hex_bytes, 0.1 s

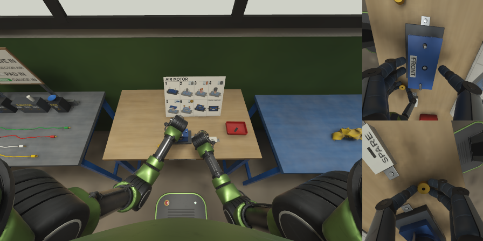R 124 909 367, 0 100 0, -33 0 -94, 22, tips 0 -20 145, 12 19 147, -12 19 147. L -14 836 430, 0 100 1, -1 -1 100, 66, tips 0 42 145, 12 -41 146, -12 -42 146. Base. Head 0 58. Camera 927, 0 85 53, 100 0 0

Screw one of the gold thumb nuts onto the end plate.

800800800800800800D9480081E7FF8007EB8008007EA8008337E97687FE7FF7E0729800800800800800800800800800800800800800800
